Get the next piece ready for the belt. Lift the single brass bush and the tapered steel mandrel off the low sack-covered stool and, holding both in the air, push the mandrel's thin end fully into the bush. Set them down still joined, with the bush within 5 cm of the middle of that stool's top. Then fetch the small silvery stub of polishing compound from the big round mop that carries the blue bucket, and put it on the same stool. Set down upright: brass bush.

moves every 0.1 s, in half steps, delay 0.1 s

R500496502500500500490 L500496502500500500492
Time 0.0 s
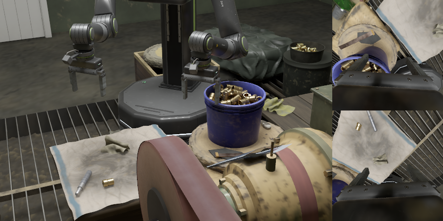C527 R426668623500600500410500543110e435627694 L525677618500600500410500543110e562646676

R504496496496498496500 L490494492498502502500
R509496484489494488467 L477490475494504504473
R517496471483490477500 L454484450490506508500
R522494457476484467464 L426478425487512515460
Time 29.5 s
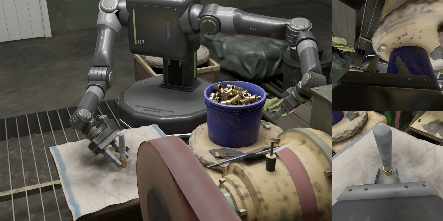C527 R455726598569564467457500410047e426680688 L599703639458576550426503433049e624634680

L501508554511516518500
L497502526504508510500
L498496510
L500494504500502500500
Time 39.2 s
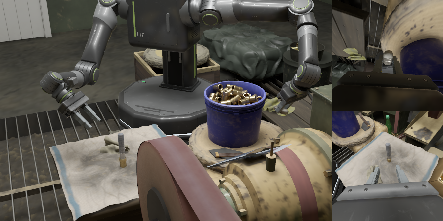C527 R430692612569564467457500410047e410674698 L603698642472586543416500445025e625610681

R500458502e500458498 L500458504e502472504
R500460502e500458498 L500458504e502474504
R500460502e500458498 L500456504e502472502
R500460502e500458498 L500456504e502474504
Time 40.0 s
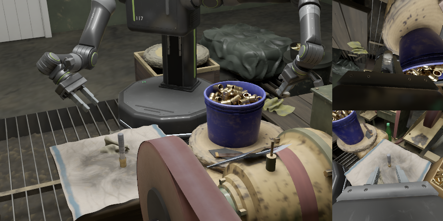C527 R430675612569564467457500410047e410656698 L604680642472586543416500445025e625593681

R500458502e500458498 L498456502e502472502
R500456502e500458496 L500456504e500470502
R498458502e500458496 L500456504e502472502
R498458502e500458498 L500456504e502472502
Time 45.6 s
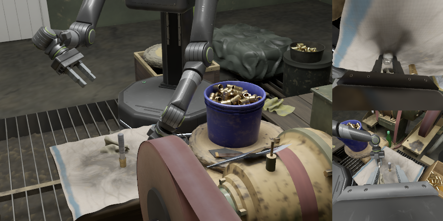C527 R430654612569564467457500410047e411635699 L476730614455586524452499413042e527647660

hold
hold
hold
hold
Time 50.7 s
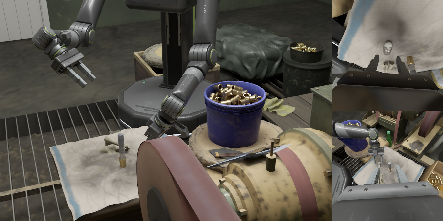C527 R430654612570564467457500410047e411635699 L476715613455586524452499412049e532651665

L494430492
L496454496
L498478500
hold
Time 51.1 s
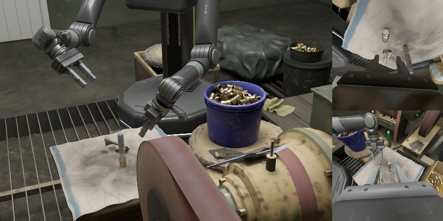C527 R430654612570564467457500410047e411635699 L475702611455586524452499412049e533651664

hold
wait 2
L502498498
hold
hold
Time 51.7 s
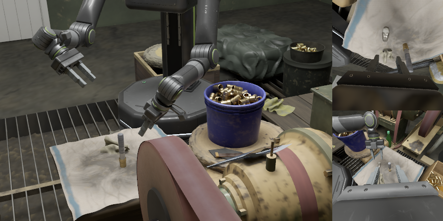C527 R430654612569564467457500410047e411635699 L475702611455586524452499413049e533650663

hold
hold
hold
hold
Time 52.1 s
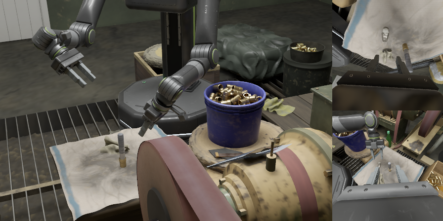C527 R430654612569564467457500410047e411635699 L475702611455586524452499413049e533650663

hold
hold
hold
hold
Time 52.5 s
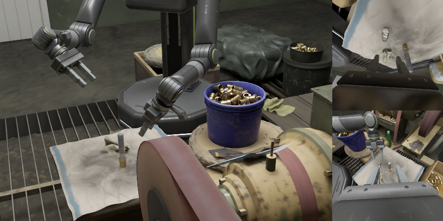C527 R430654612569564467457500410047e411635699 L475702611455586524452499413049e533650663

done
